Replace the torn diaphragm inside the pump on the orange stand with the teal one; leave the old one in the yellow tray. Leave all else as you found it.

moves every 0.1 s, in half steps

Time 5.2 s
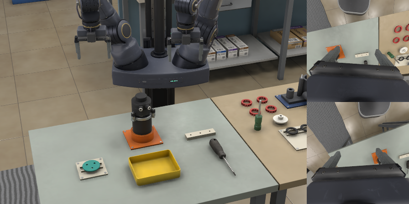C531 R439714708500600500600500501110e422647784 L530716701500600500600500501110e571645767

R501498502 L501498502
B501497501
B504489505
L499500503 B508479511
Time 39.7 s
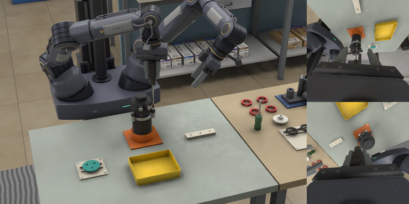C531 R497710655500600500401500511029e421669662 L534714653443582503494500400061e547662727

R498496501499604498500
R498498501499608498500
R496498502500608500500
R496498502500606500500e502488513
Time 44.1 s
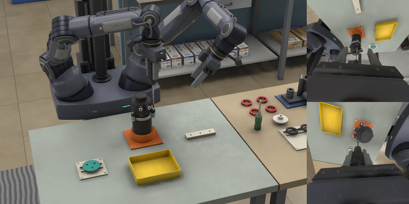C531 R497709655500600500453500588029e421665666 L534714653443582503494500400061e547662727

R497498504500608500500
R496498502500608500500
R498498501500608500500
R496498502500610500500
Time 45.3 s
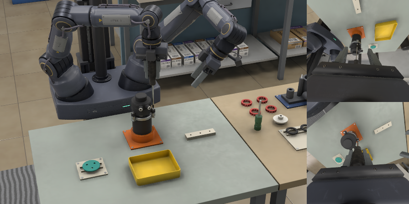C531 R497710655500600499599500487029e422657676 L534714653443582503494500400061e547662727

R498512501500458500500
R496504502500414500500
R496504502500394500500
R498504501500390500500
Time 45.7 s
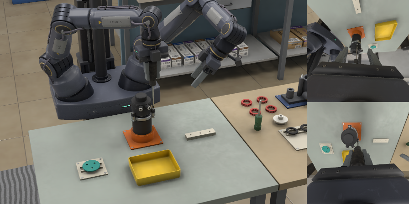C531 R497711655500600499589500546029e421658674 L534714653443582503494500400061e547663727

R498504501500388500500e498520474
R498504501500390500500
R496506502500390500500
R496506502500388500500
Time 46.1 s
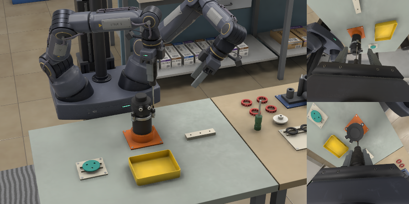C531 R497711655500600499538500593029e420662670 L534714653443582503494500400061e547663727

R496506502500388500500
R498506501501390502500e503524474
R498506501501390502500
R496506502502388499500
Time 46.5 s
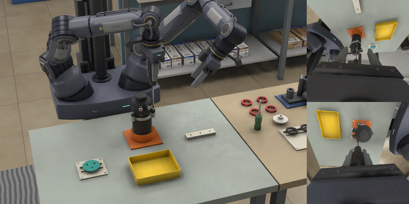C531 R497710655500600500450500587029e421665665 L534714653443582503494500400061e547662727

R496506502502390499500
R496506502500388500500e503524479
R498506501500390500500
R498504501500396500500
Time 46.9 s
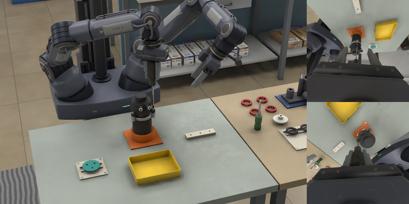C531 R497710655500600500403500523029e421669662 L534714653443582503494500400061e547663727

R496496502500436500500
R496490502502484499500
R496488502502540499500
R496492502500584500500e502490508
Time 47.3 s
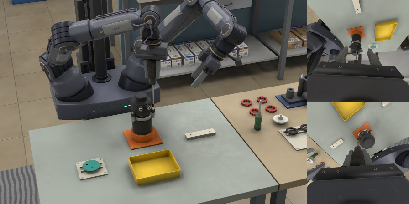C531 R497709655500600501404500527029e421669662 L534714653443582503494500400061e547662727

R496498502498602501500e501488511
R498498501500608500500
R499498503500608500500
R496498502500610500500
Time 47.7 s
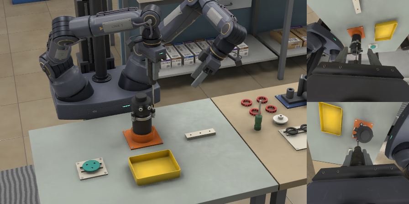C531 R497709655500600500453500588029e421666665 L534714653443582503494500400061e547662727

R496498502499608498500e499488512
R496498502500608500500
R496498502500608500500
R498496501500608500500
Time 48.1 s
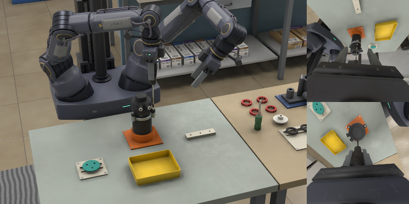C531 R497709655500600500531500595029e421662669 L534714653443582503494500400061e547663727

R496498502500610500500
R496498502499608498500e502488513
R496498502499608498500
R496498502500608500500
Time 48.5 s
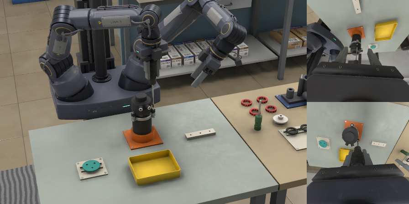C531 R497709655500600500590500543029e421659673 L534714653443582503494500400061e547662727

R498498501500606500500
R498500501499602498500
R496506502499564498500
R496512502500514500500
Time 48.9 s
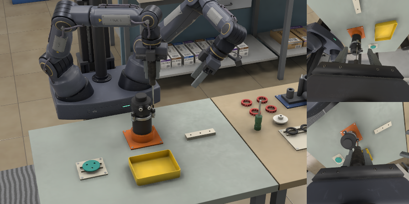C531 R497710655500600499599500487029e421656676 L534714653443582503494500400061e547662727

R498510501500458500500
R496506502500414500500e497516477
R496506502500394500500
R498506501500390500500
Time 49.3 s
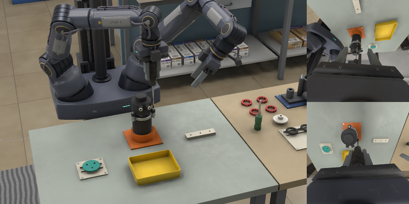C531 R497710655500600499593500536029e421659673 L534714653443582503494500400061e547663727

R498506501501388502500
R498506501501388502500
R496506502500388500500e498522472
R496506502500390500500
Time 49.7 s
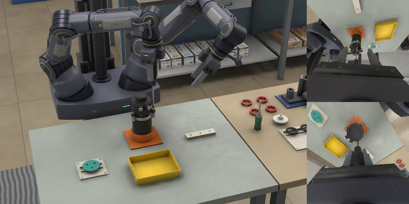C531 R497710655500600499528501596029e421662669 L534714653443582503494500400061e547663727

R496506500502388499500
R498506501500390500500
R498506501500390500500
R498506501500388500500e502524477
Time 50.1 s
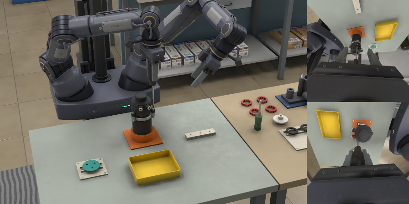C531 R497710655500600500450500586029e421665666 L534714653443582503494500400061e547663727

R496506502500390500500
R496506502500390500500
R496506502500388500500
R498506501500396500500e505524478
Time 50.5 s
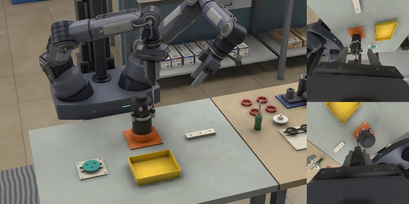C531 R497710655500600499403500524029e421669663 L534714653443582503494500400061e547663727

R498506501502432499500
R497506499502476499500
hold
R496506502500498500500
hold
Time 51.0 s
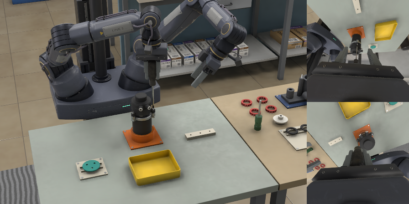C531 R497710655500600500400500505029e421671661 L534714653443582503494500400061e547662727

R498496501
R498488501500506500500
R496488502500544500500
R496492502500586500500
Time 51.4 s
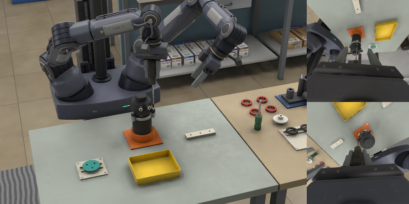C531 R497709655500600500404500527029e421670662 L534714653443582503494500400061e547662727

R496496502500606500500
R496498502500606500500e499488512
R496498502499608498500
R496500502500608500500
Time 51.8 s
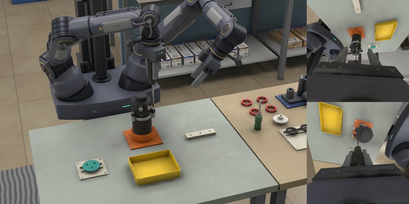C531 R497709655500600500452500588029e421666665 L534714653443582503494500400061e547662727

R496498502500608500500
R499498503500610500500e503488514
R498498501500608500500
R498498501500606500500
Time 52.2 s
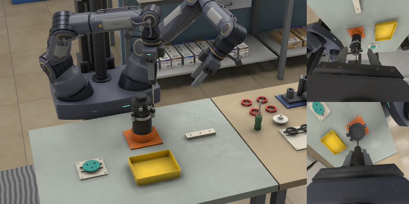C531 R497709655500600500531500595029e421662669 L534714653443582503494500400061e547662727

R496496502499608498500
R496498502499608498500e500488513
R496498502500608500500
R496500502500606500500
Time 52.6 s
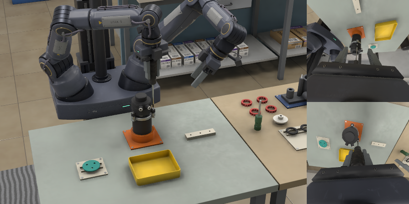C531 R497709655500600500590500543029e421659672 L534714653443582503494500400061e547662727

R496498502500608500500
R496498502500600500500
R498506501499562498500
R498514501499516498500
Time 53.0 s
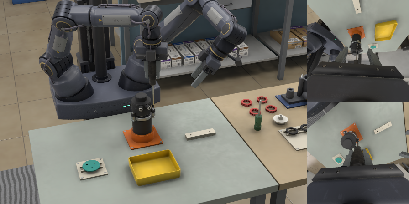C531 R497710655500600499599500487029e422657676 L534714653443582503494500400061e547662727

R496510502500458500500e498512483
R496504502500414500500
R498504501500396500500
R498504501500390500500
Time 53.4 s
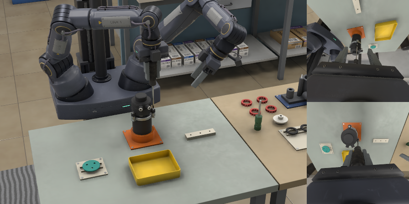C531 R497710655500600499589500545029e421659673 L534714653443582503494500400061e547662727

R498504501500388500500
R496504502500388500500e498520474
R496506502500388500500
R496506502500390500500
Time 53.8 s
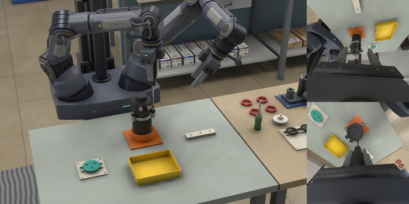C531 R497710655500600499528501596029e420662669 L534714653443582503494500400061e547663727

R498506501500390500500
R498506501500388500500
R498506501500390500500e503524474
R498506501500390500500
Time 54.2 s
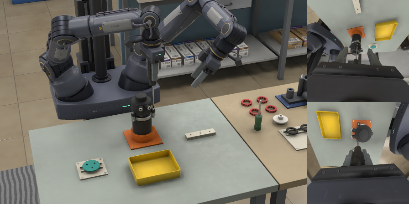C531 R497710655500600499450501587029e420665665 L534714653443582503494500400061e547663727

R498506501502388499500
R496506502502388499500
R496506502500388500500
R498506501500396500500e504524480
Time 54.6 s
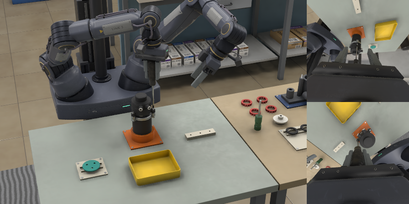C531 R497710655500600499403500524029e421668662 L534714653443582503494500400061e547662727

R498506501502434499500
R498506501502474499500
hold
hold
R496496502
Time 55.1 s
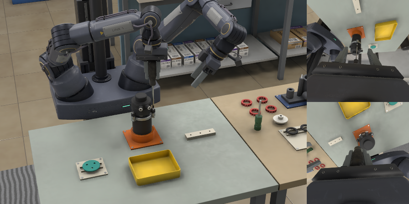C531 R497710655500600500400500505029e421671661 L534714653443582503494500400061e547662727

R496488502500506500500
R496488502500544500500
R496492502500586500500
R496496502500604500500e499488512
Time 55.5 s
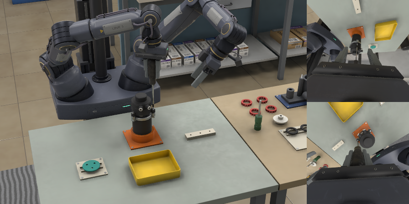C531 R497709655500600500407500536029e421668663 L534714653443582503494500400061e547662727

R498498501500608500500
R498498501499610498500
R496498502499608498500
R496498502500608500500e499488512
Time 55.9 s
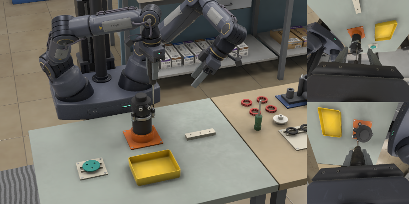C531 R497709655500600500453500588029e420665666 L534714653443582503494500400061e547662727

R498498501500608500500
R498498501500606500500
R496498502500606500500
R497498504500610500500
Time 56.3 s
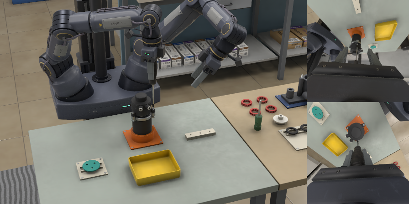C531 R497709655500600500540500592029e421661670 L534714653443582503494500400061e547662727

R496498502500610500500e502490513
R496498502499608498500
R496498502499608498500
R496498502500606500500
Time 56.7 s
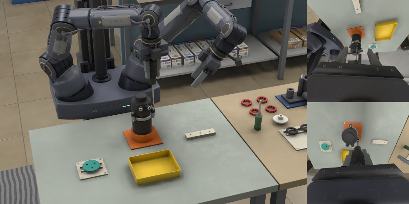C531 R497709655500600500590500543029e421658674 L534714653443582503494500400061e547662727

R498500501500600500500
R498506501499564498500
R496512502499516498500
R496510502500458500500e497512484
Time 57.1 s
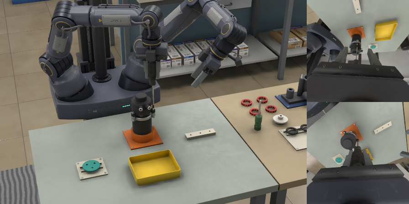C531 R497710655500600499599500488029e421656676 L534714653443582503494500400061e547662727

R498506501500414500500e499518476
R498504501501396502500
R496504502500390500500
R496504502500390500500
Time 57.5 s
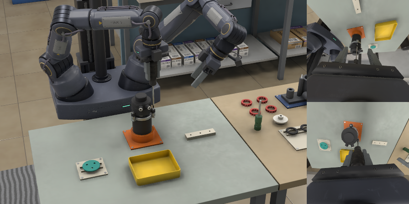C531 R497710655500600499584500555029e421659672 L534714653443582503494500400061e547662727

R496504502500390500500e498522474
R498504501501392502500
R497504499501390502500
R496504502500390500500
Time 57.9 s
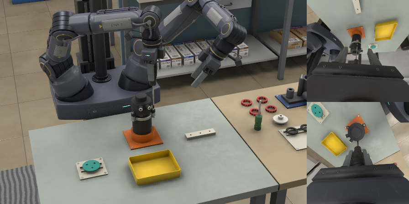C531 R497710655500600500518500598029e421663668 L534714653443582503494500400061e547663727

R496504502500390500500
R496504502500388500500e502522477
R496504502500390500500
R496504502500388500500
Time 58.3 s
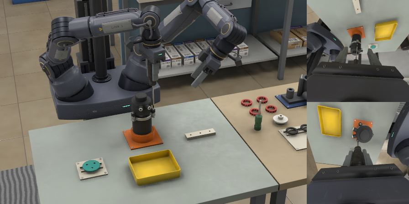C531 R497710655500600499442501581029e420666664 L534714653443582503494500400061e547663727

R498504501500388500500
R498504501501388502500e506526479
R498504501500396500500
R496504500502436499500
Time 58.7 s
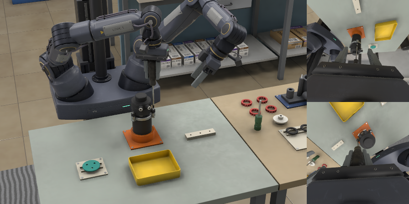C531 R497710655500600500401500516029e421670661 L534714653443582503494500400061e547662727

R496504502502472499500
R496504502500494500500
hold
R496502502
